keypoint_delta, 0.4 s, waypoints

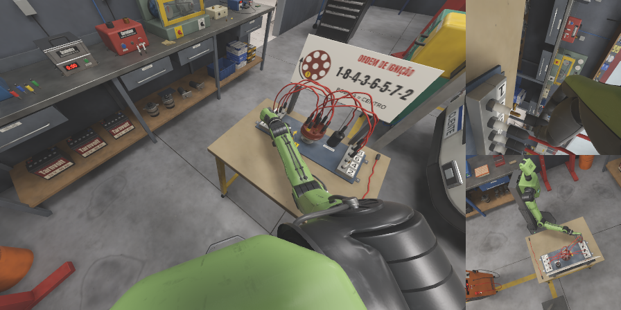R 214 569 653, 54 34 77, -82 -1 58, 2, tips 15 36 124, 16 60 125, 7 45 63, -10 44 55. Base. Head -18 56. Camera 700, 0 83 56, 100 0 0

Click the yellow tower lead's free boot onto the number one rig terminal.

R500510498496499503503500498t502521492i504478491r500500500 B500500500
